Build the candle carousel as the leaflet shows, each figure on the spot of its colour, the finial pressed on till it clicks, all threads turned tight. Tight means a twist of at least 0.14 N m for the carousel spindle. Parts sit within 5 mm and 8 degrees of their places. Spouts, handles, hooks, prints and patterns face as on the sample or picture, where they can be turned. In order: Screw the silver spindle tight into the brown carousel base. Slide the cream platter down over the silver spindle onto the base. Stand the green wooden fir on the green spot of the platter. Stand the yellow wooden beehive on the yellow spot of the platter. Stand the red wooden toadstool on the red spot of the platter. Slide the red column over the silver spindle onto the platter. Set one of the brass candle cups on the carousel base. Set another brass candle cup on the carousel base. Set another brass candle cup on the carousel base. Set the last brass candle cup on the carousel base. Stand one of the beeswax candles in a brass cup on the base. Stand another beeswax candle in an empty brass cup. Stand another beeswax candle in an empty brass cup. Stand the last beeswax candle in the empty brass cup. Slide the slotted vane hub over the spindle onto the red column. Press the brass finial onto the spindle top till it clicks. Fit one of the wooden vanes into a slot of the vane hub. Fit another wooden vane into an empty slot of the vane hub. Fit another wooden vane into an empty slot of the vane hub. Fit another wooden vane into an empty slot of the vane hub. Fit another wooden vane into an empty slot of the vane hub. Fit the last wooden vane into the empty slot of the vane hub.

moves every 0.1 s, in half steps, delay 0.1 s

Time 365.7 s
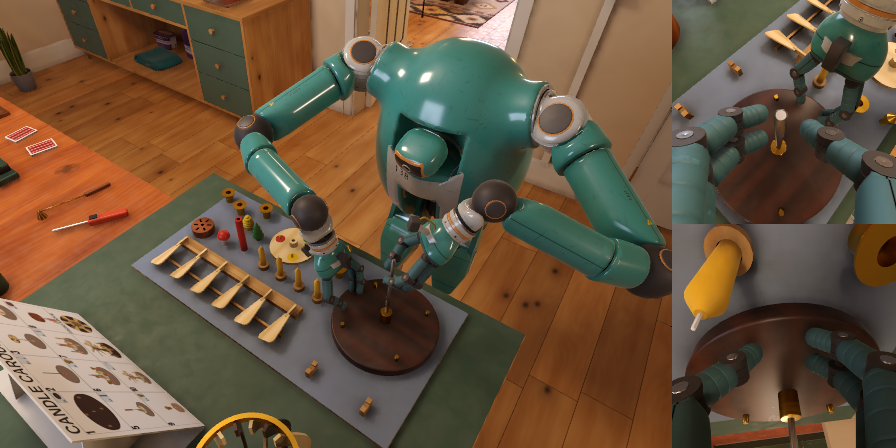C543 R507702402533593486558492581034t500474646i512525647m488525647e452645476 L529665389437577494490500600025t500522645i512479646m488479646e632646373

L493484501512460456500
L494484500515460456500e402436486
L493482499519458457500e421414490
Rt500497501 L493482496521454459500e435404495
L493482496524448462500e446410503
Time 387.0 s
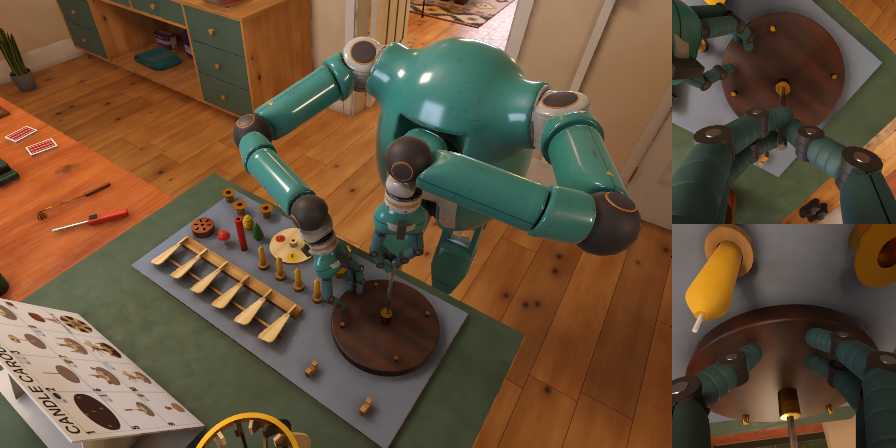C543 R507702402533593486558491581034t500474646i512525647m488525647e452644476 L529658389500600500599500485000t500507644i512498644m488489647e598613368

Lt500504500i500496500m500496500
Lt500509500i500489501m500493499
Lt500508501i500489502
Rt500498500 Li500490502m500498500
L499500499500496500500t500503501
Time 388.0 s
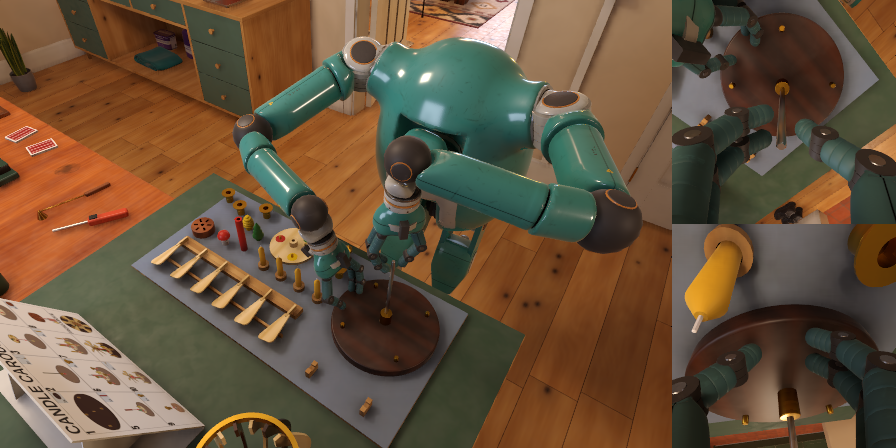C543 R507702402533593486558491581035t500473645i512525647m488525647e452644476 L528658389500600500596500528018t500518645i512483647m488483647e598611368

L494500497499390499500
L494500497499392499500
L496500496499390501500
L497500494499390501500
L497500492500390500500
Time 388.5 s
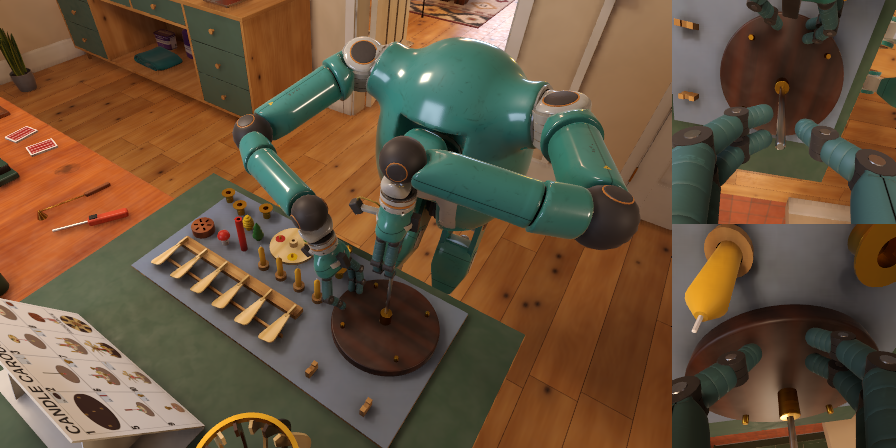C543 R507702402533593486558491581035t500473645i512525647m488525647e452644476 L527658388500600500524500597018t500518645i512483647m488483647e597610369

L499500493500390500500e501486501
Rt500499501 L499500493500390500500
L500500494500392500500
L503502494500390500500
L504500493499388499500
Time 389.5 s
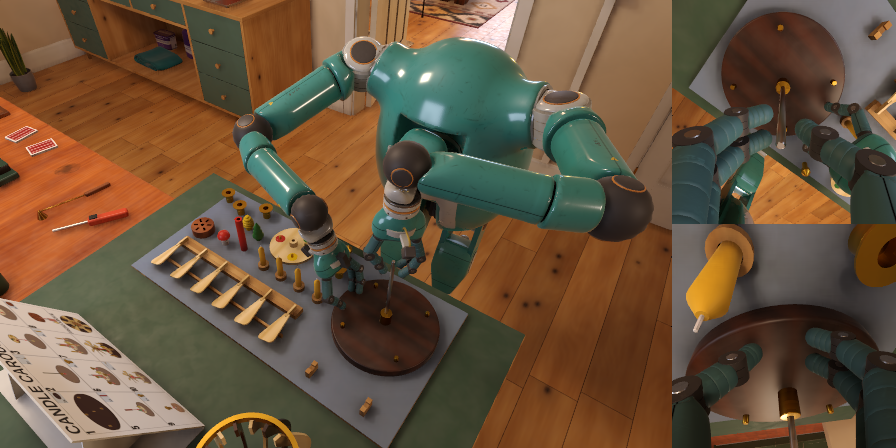C543 R507702402533593486558492581034t500474646i512525647m488525647e452644476 L528658386500600500403500474018t500518645i512483647m488483647e600605369

L506500500500390500500
L506500503500390500500
Rt500498500 L504502504499390499500
L503502506499390499500t500496500i500505500m500505500
L503500506500390500500t500495500i500506500
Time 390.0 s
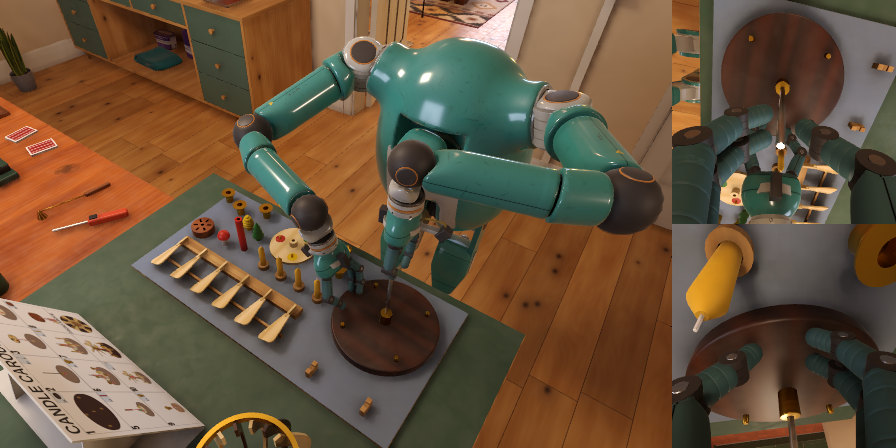C543 R507702402533593486558492581034t500474645i512525647m488525647e452644476 L530659386500600500474500404017t500518645i512483647m488483647e601602369

L501500504500390500500t500495500i500506500m500506500
L500500506500390500500t500495500i500506500m500506500e501482504
L499500507500394500500t500495500i500506500m500503500
Rt500498501 L499500504500412500500t500495500i500506499m500500499
L499502501500440500500t500495500m500500499
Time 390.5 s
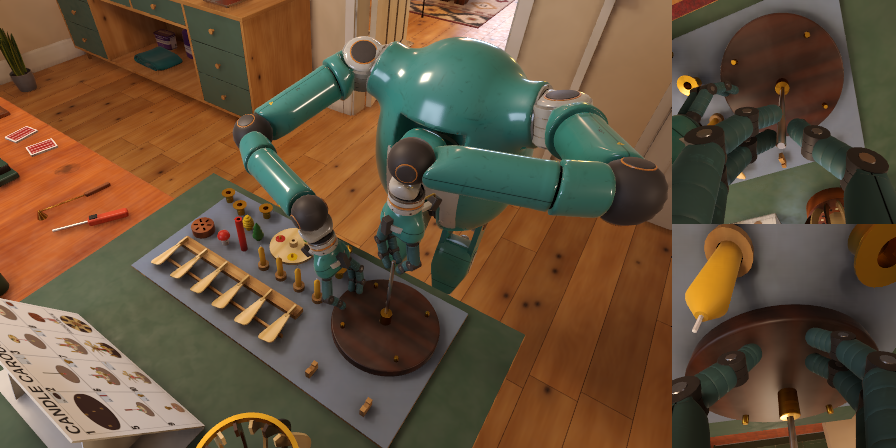C543 R507702402533593486558491581035t500473645i512525647m488525647e452644476 L530658388500600500567500426002t500510646i512492647m488489648e601598370

L499500499500488500500t500498499m500505499
L500500497500536500500t500493496i500505497m500510497
L501500496500576500500t500493495i500506497m500511496
L501500493500600500500t500492496
L500500492500608500500t500491496i500505498m500511496
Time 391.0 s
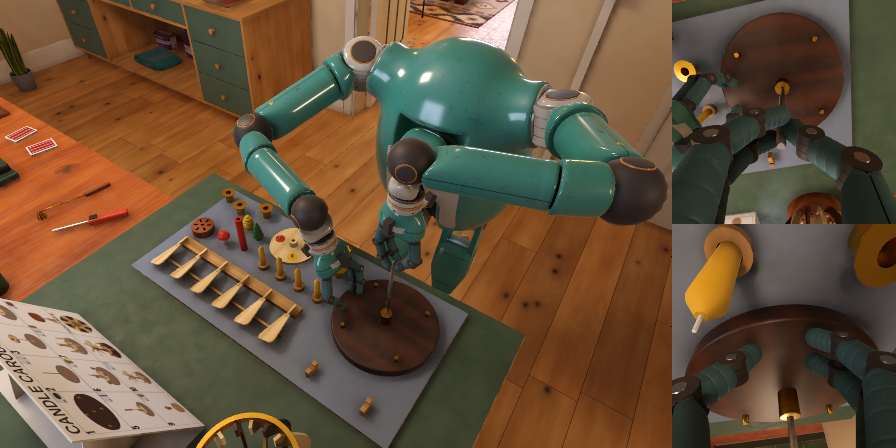C543 R507702402533593486558491581035t500473645i512525647m488525647e452644476 L530658388500600500557500418000t500507644i512497645m488490647e601599370

L499500493500610500500t500489495i500506497m500512495
L497500494500610500500i500507497m500513495e499506499
L496500493500610500500t500489494i500507497
L494500494501610499500t500488494i500507497m500514494
L493500496501610499500i500507497
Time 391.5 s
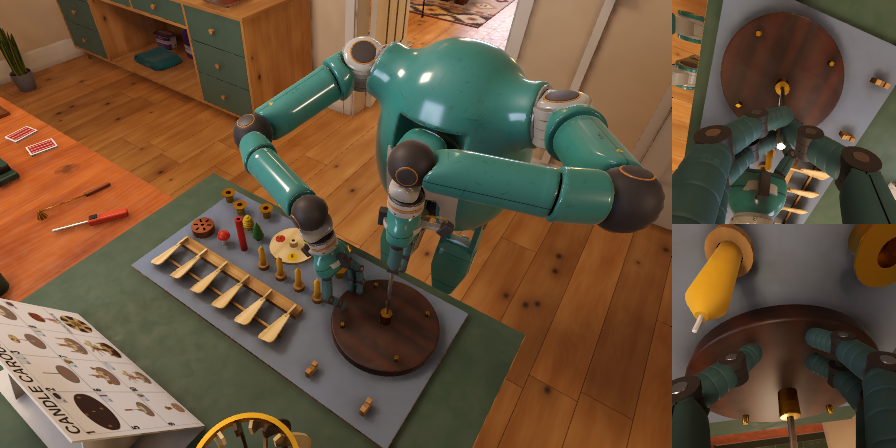C543 R507702402533593486558492581035t500473645i512525647m488525647e452644476 L529659386500600500449500414000t500506644i512499644m488490647e601603369

L494500497500610500500
L493500499500610500500t500487493i500508496m500515493
L493500499500610500500
L493500501501610501500m500516493
L494500503501610501500t500486493i500508496e494502500
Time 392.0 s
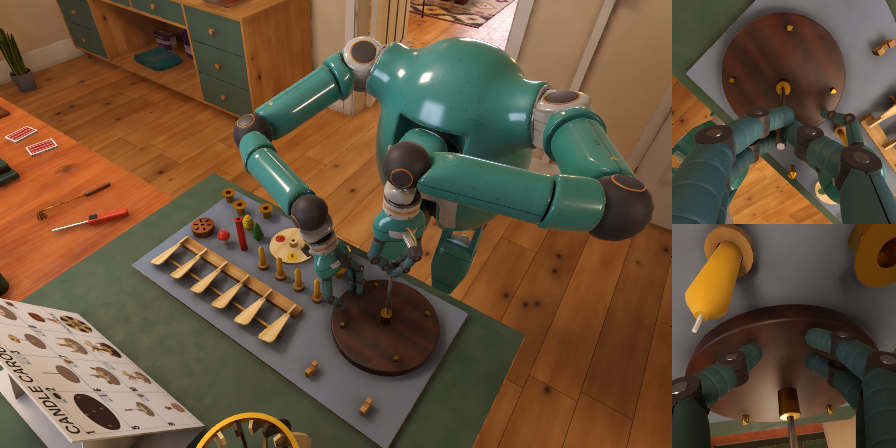C543 R507702402533593486558491581034t500473645i512525647m488525647e452644476 L528659386500600500400500500000t500506644i512499644m488491647e599607369

L494500503500608500500
L494500506500610500500t500485492i500509495
L494500506500610500500
L497500506500612500500m500517492
L499500507501612501500i500509495
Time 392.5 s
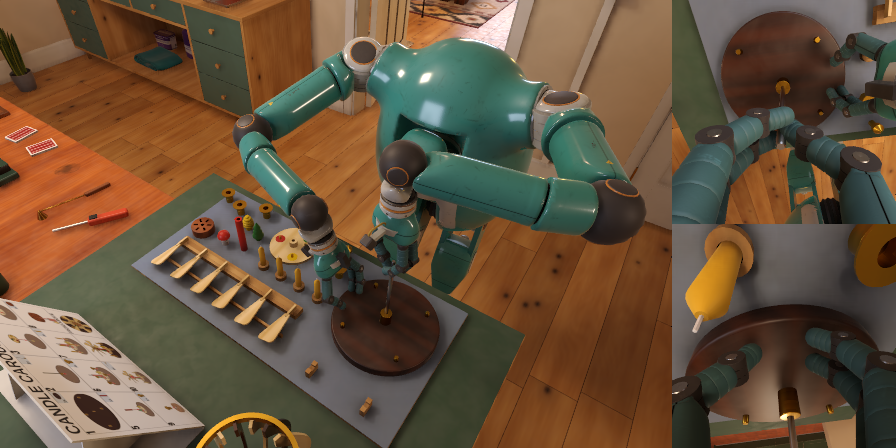C543 R507702402533593486558491581034t500474645i512525647m488525647e452644476 L527659387500600500440500580000t500506644i512500644m488491647e597608369

L500500506501612501500t500484491i500510495m500518491
L501500507500610500500
L503500506500610500500e500500500
L504500504501610499500
L504498504501610499500
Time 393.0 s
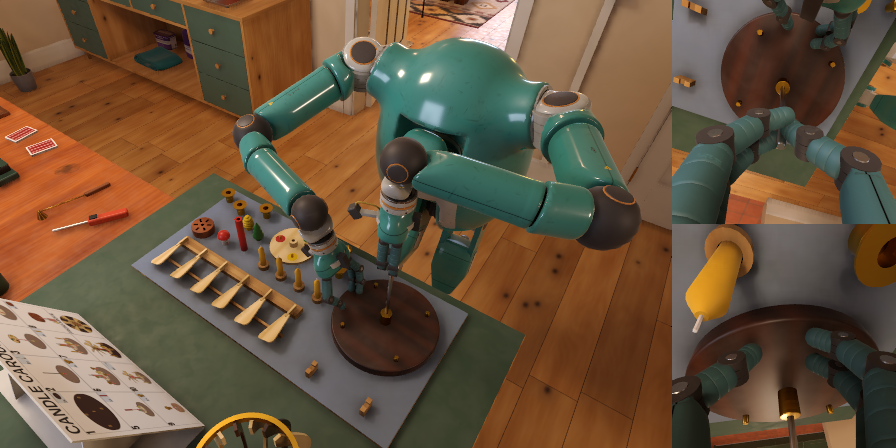C543 R507702402533593486558491581034t500474645i512525647m488525647e452644476 L527659389500600500549500587000t500506644i512500644m488491647e597610369

L506498503500610500500
L507500501501610501500
L506500500500608500500t500487493i500507496m500514493
L504498499500586500500t500496498i500503499m500505498
L503500500501562499500t500501500i500499500m500499500
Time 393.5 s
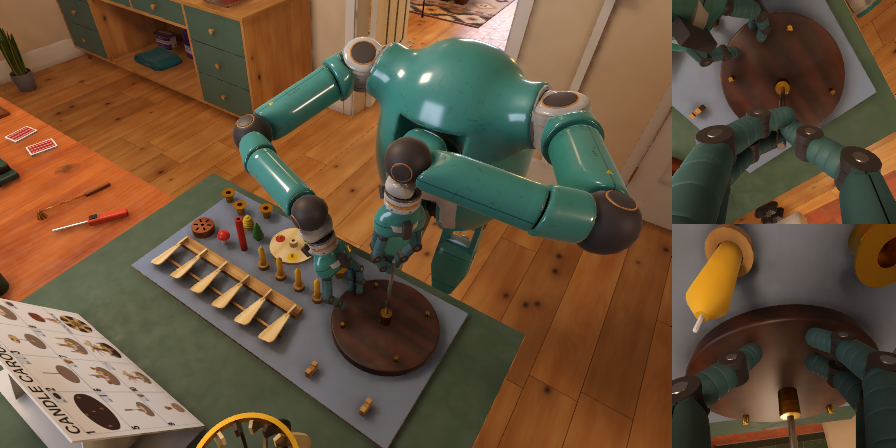C543 R507702402533593486558491581034t500474645i512525647m488525647e452644476 L529659389500600499600500505000t500506644i512500644m488491647e599613368

L503500500501534499500t500502500i500498500m500498500
L500500500t500503500i500497500m500497500
Lt500504500i500496500m500497500
L500500500500500500500t500508500i500488501m500492499
Lt500508501i500488502m500495500
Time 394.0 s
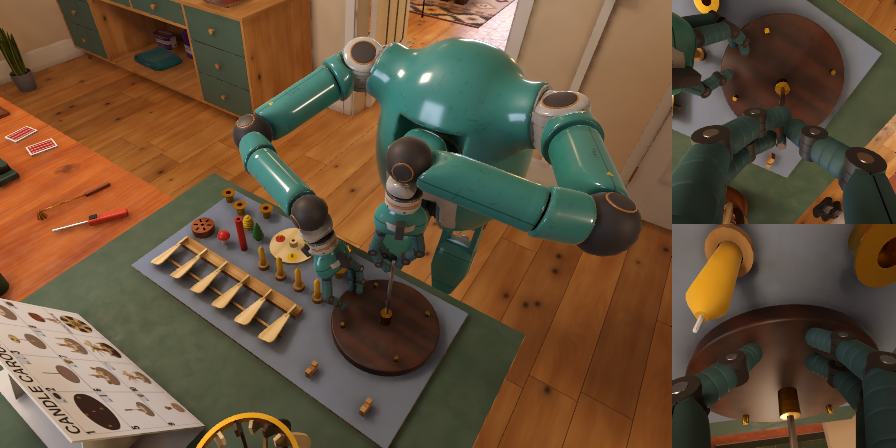C543 R507702402533593486558491581034t500474645i512525647m488525647e452644476 L529659389500600500599500484001t500510645i512497644m488487647e599613368

Li500490502m500498500
L499500499500496500500i500494501
L499500499500478500500
L497500500500454500500t500501500
L494500500500426500500
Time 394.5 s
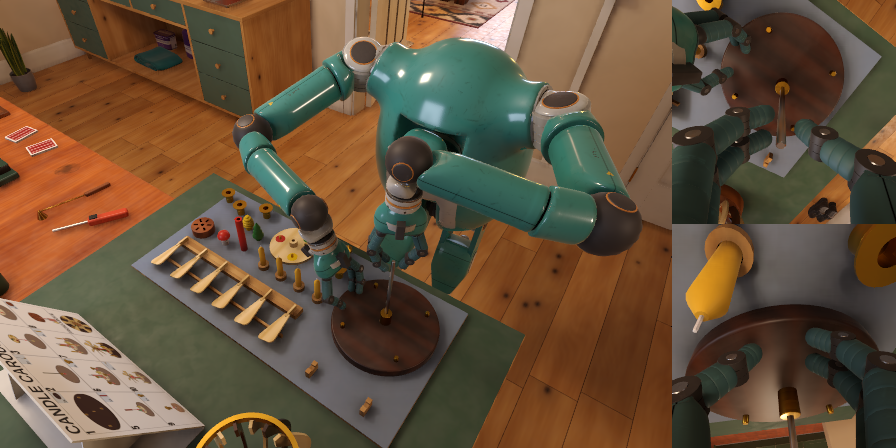C543 R507702402533593486558491581034t500474645i512525647m488525647e452644476 L529658389500600500600500496017t500517645i512484646m488483647e598613368

L493502501500404500500e494488503
L493502499499396499500
L493498496499394499500
L494500497500394500500
L496500496499392501500
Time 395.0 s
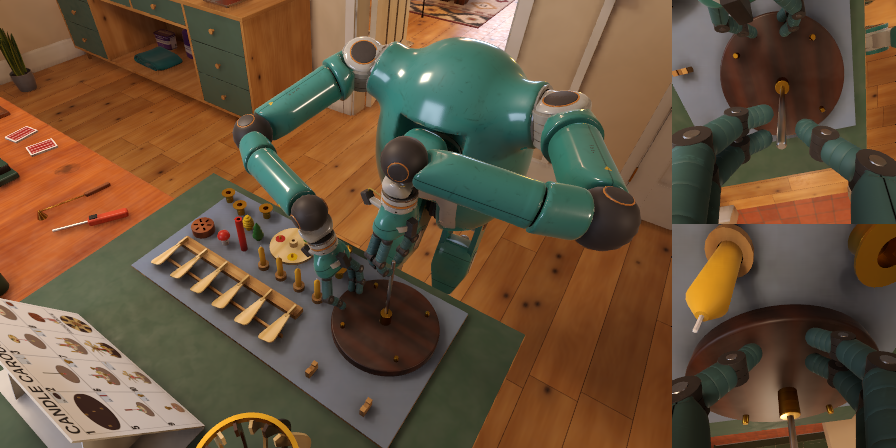C543 R507702402533593486558491581034t500474645i512525647m488525647e452644476 L527658389501600500564500576018t500518645i512483646m488483647e597610369

L497500494499392501500
L496500493500394500500
L499500493500394500500
L499500493500394500500
L501500493500392500500e504486501
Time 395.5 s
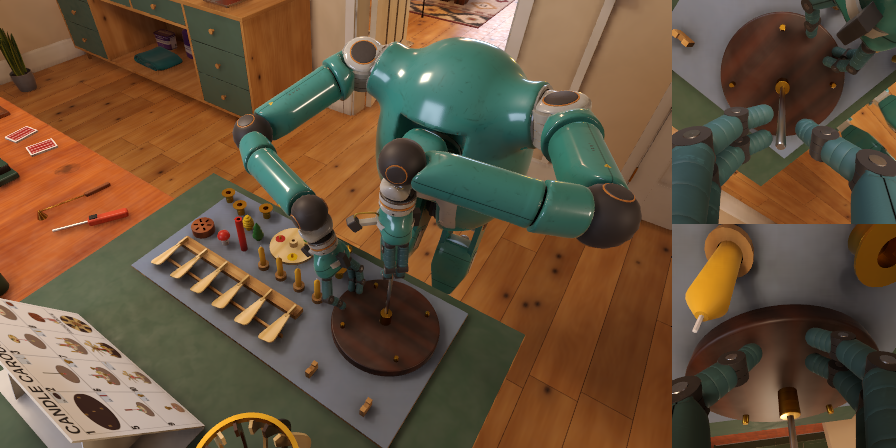C543 R507702402533593486558491581034t500474645i512525647m488525647e452644476 L526659388500600500480500598018t500518645i512483646m488483647e597609369

L501500493500392500500
L503500494500394500500
L504502496499394499500t500496500i500503500m500505500
L504500496499394499500t500495500i500504500
L506500497499394501500t500495500i500504500m500506500
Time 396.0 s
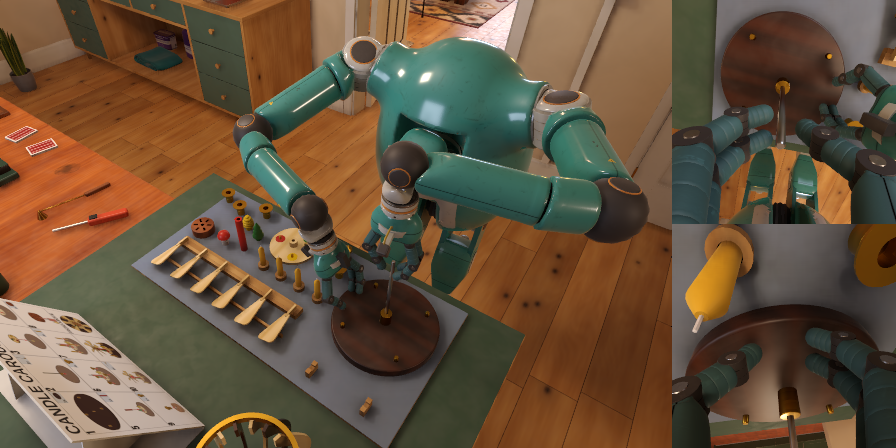C543 R507702402533593486558491581034t500474645i512525647m488525647e452644476 L527659386500600500403500525014t500516645i512485646m488485647e599606369

L507500499499394501500t500495500i500504500m500506500
L506500500500396500500t500495500i500504500m500506499
L503500500500416500500t500495500i500504500m500501499e504486501
L501500499500444500500t500495500i500505500m500500499
L499500499500490500500t500496500i500505500
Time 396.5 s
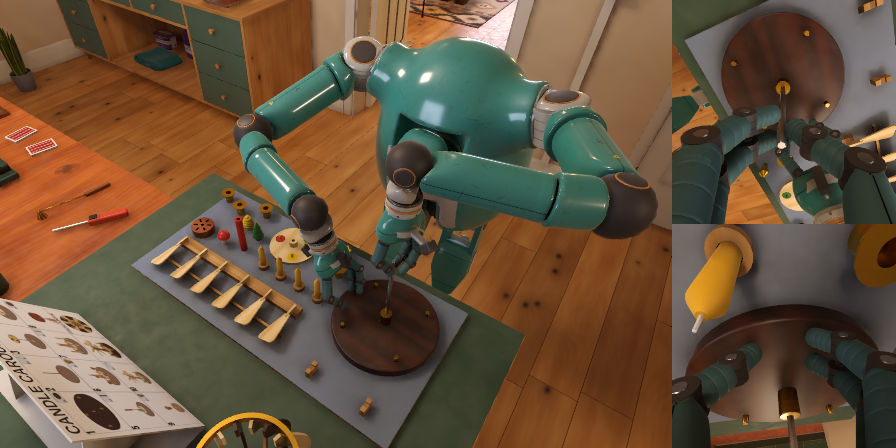C543 R507702402533593486558492581035t500473645i512525647m488525647e452644476 L529658386500600500419500441002t500509646i512490646m488489647e601604369

L499502499500536500500t500499500i500505500
L496502499501572499500t500496498i500502499m500506498
L494500500501594499500t500488494i500507496m500511496
L493500501500604500500t500481489i500511493m500516493
L493500501500606500500t500481489i500512494m500517492
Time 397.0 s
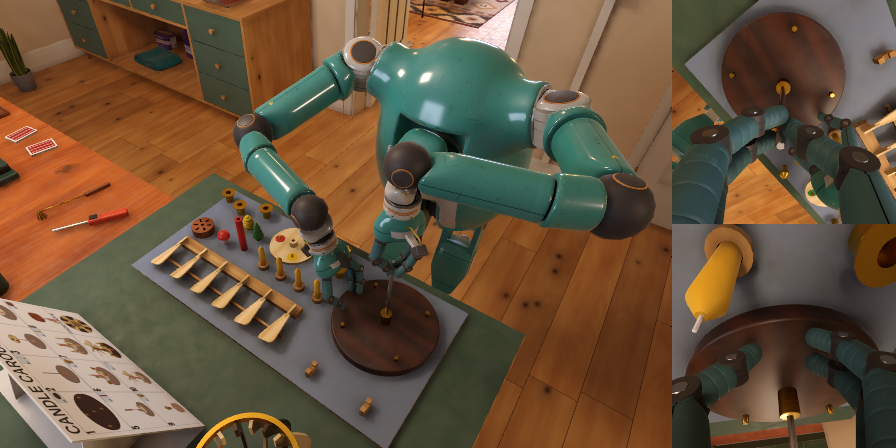C543 R507702402533593486558491581034t500474645i512525647m488525647e452644476 L528659386500600500402500480000t500506645i512496645m488489647e600605369

L494500503500606500500m500518492
L496498504501608501500
L497498506501608501500e497502500
L497500506500608500500
L497498506500608500500
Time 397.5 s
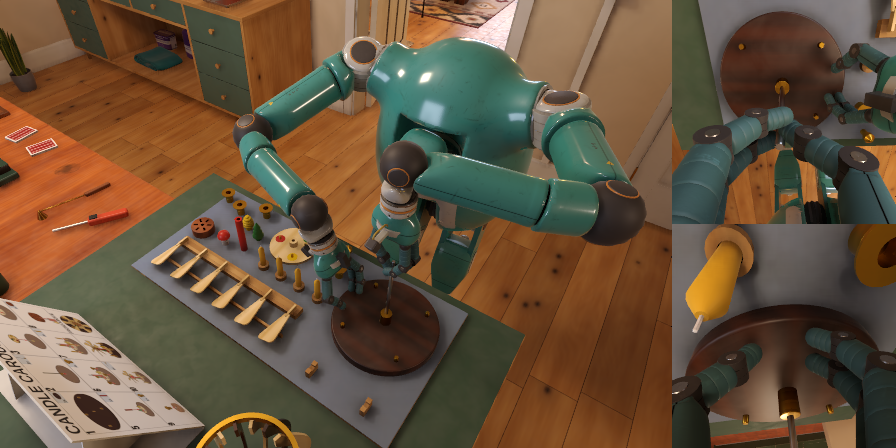C543 R507702402533593486558491581034t500474645i512525647m488525647e452644476 L527659387500600500438500579000t500504644i512499644m488490646e598608369

L500498506500608500500
L501500504500606500500
L503500506500606500500
L504498504500608500500
L504498504501608499500
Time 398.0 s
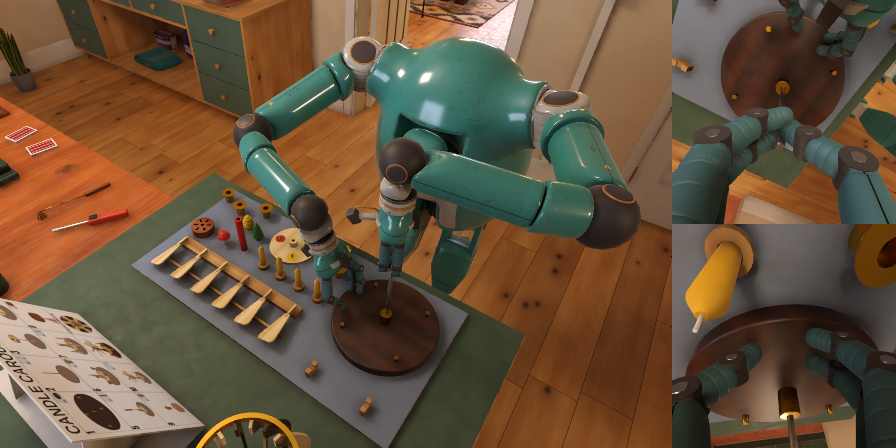C543 R507702402533593486558491581034t500474645i512525647m488525647e452644476 L527659389500600499534501594000t500504644i512499644m488490646e597611369

L504500501501606499500
L504500501501606501500e506500500
L506498500501606501500
L506498500500604500500t500487493i500507496m500513494
L504500499500584500500t500495498i500502499m500505498
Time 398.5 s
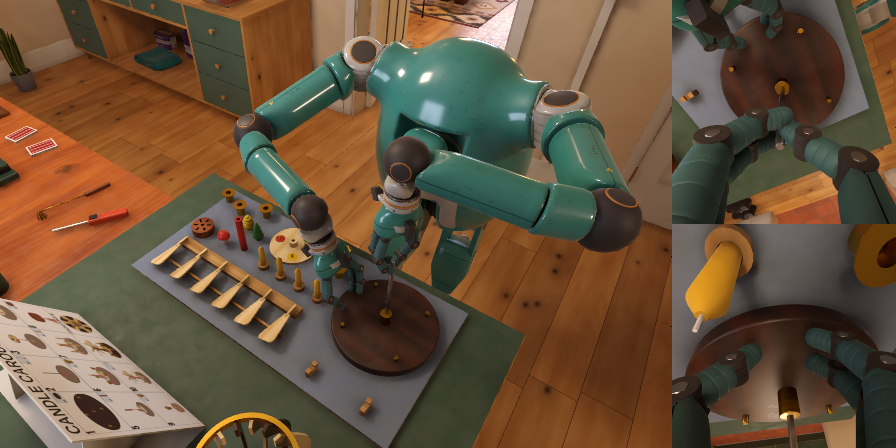C543 R507702402533593486558491581034t500473646i512525647m488525647e452644476 L529659389500600500598500522000t500505644i512499644m488490647e599612368

L501500499501560499500t500501500i500499500m500499500
L501500499501534499500t500502500i500498500m500498500
Lt500503500i500497500m500497500
Lt500504500i500496500m500496500
Rt500498500 Lt500511500i500489502m500492500
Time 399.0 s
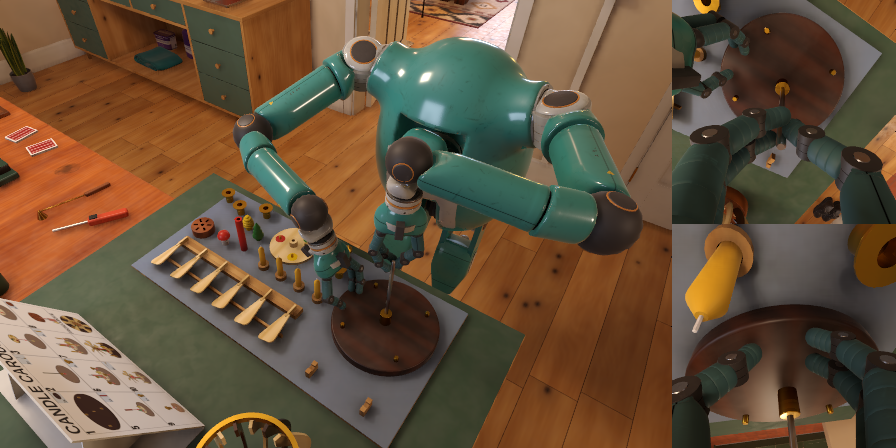C543 R507702402533593486558491581034t500473646i512525647m488525647e452644476 L529659389500600500599500484000t500508645i512496644m488487647e599613368

Lt500510500i500489502m500495500
Lt500507500i500491502m500499500
L500500500500496500500t500504501i500493501m500499500
L499500501497478500500t500510501i500487501m500491500
L499502501496458499500t500510500m500491500
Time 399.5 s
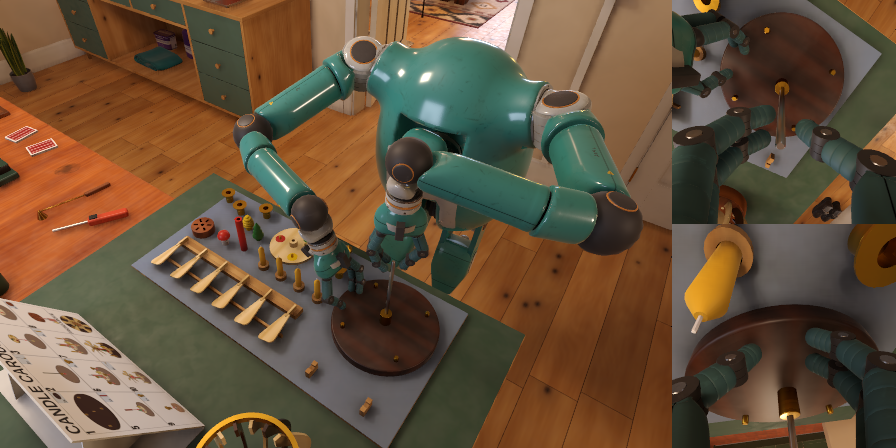C543 R507702402533593486558491581035t500473645i512525647m488525647e452644476 L529659389500600500599500487020t500519645i512483646m488482647e599612368

L497504500493434499500
Rt500499501i500501500 L499506499491416497500
L499506499491408497500
L499506499493406496500
L497506500493406496500e482484504
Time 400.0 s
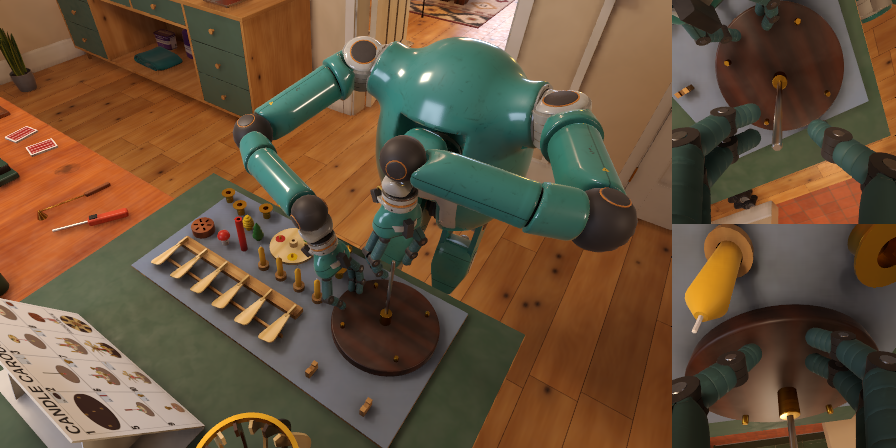C543 R507702402533593486558491581035t500473645i512526647m488525647e452644476 L529660389504600495583499555038t500528645i512473647m488473647e595611369

L497506500493404493500e485464507
L499504499496406493500
L497504497496406493500
L497508497498406490500
L497506497500406492500
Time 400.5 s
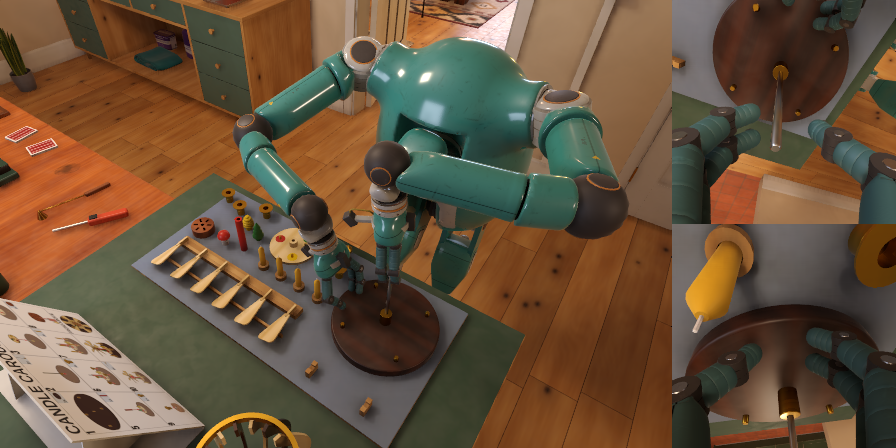C543 R507702402533593486558492581035t500474645i512526647m488525647e452644476 L529662389515599499509499600038t500528645i512473647m488473647e591607371

L499506496501406493500
L499506496501406493500e507498499
L499506496504406493500
L500506494506406494500
L501508496507406496500
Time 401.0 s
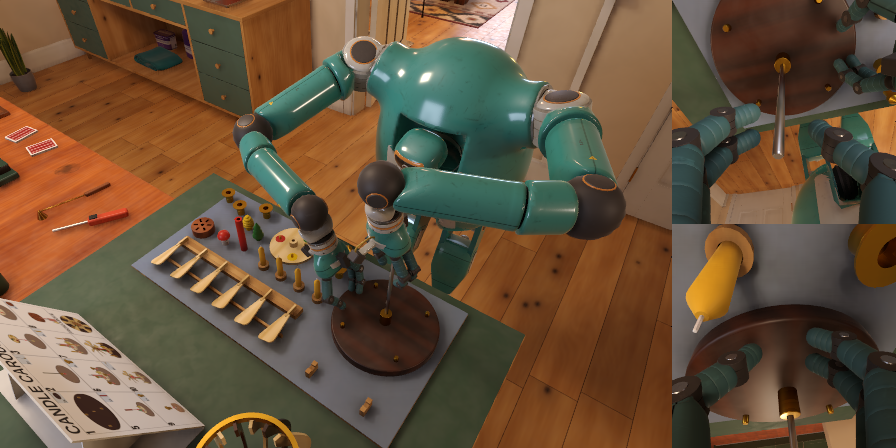C543 R506702402533593486558492581035t500474645i512526647m488525647e452644476 L528663388515597517428499569038t500528645i512473647m488473647e593608370

Rt500498501 L501506496507406496500
L503506497508406497500
L503506497508406500500
L503506497508406500500
L503506497508406500500
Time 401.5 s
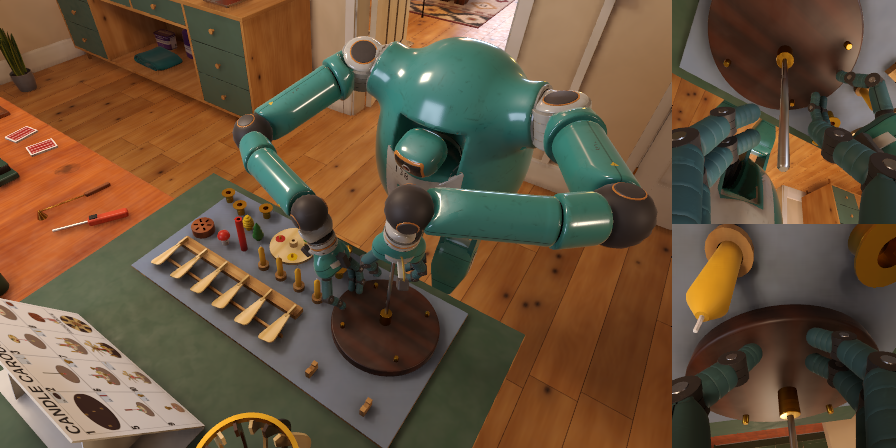C543 R506702402533593486558492581035t500474646i512526647m488525647e452644476 L528665388495595530401499486038t500528645i512473647m488473647e607609368

L504508499509406503500
L506506500506406506500
L504506501506406506500
L503506503506408506500
L501506501504412507500
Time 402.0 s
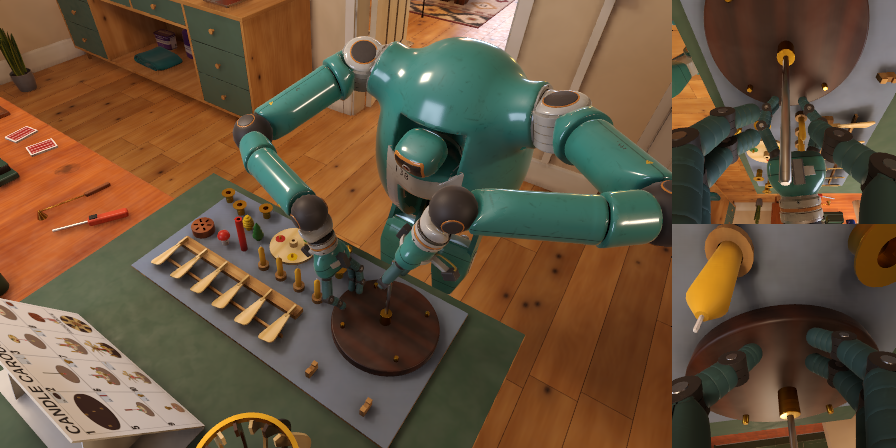C543 R507702402533593486558492581035t500474646i512526647m488525647e452644476 L529666388467593519448499414038t500528645i512473647m488473647e622606368

L501506501503414508500
L501506504501418507500
L501506504500420506500e487506496
L499506504499418507500e470544490
L497508503497410509500e449558489
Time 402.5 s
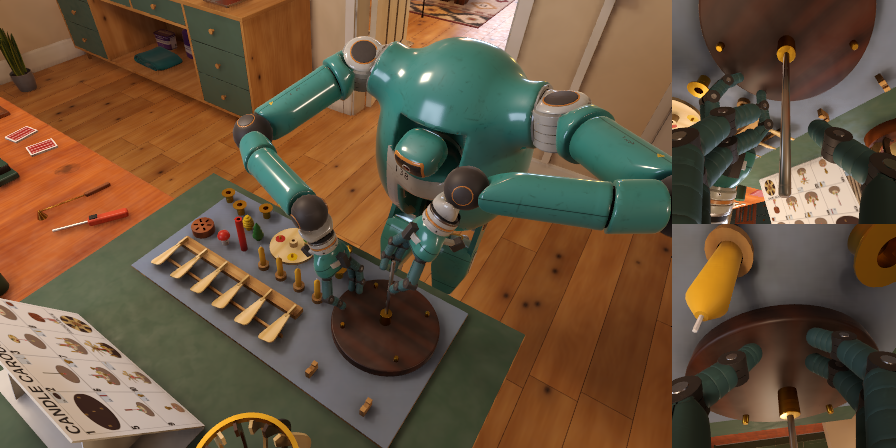C543 R507702402533593486558492581035t500474646i512526647m488525647e452644476 L529668388457590492516499401038t500528645i512473647m488473647e623605368

L497514503497416509500e433562494
L496530504497440506500e439614499
L494542503499458504500e454672516
Rt500498500 L499552499500468503500e469668531
L503570497499482501500e493610530
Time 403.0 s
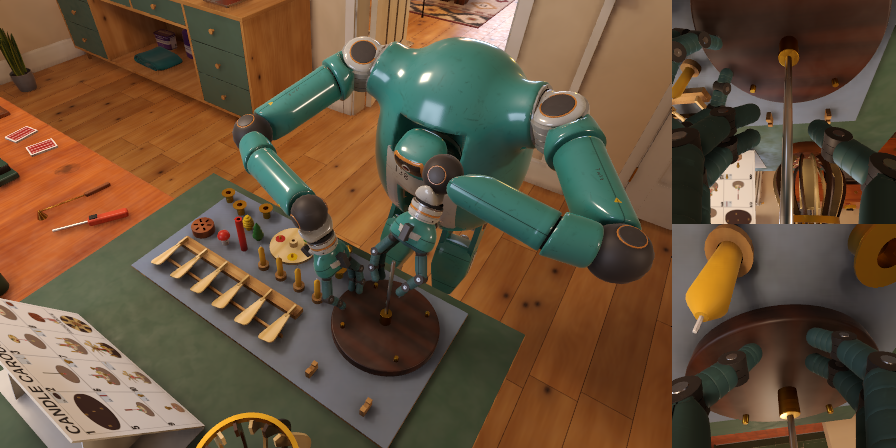C543 R506702402533593486558492581035t500474646i512526647m488525647e452644476 L528675388466587464574501433038t500528645i512473647m488473647e608642370

L503584500
L500580500
L499570501e514544520
Rt500498501 L499552501e511536517
L500534500
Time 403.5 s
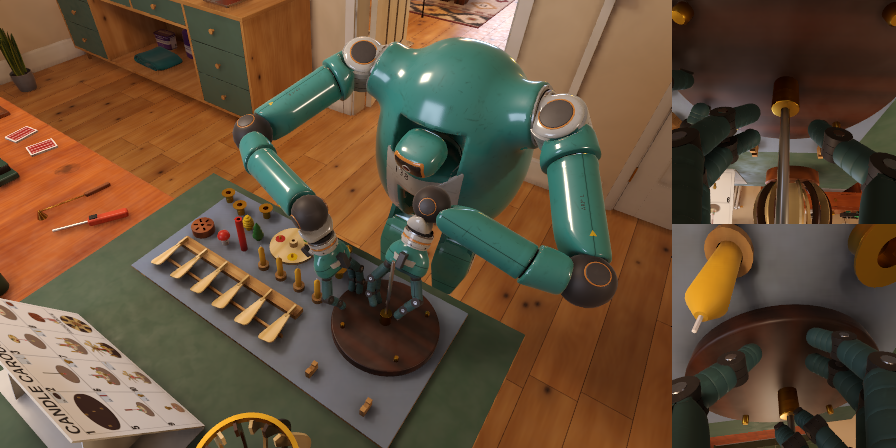C543 R507702402533593486558491581035t500473645i512526647m488525647e452644476 L529694388468587461577500437038t500528645i512473647m488473647e611654374

L500516500
hold
hold
L503506497
L504510496t500496501i500505500m500505500
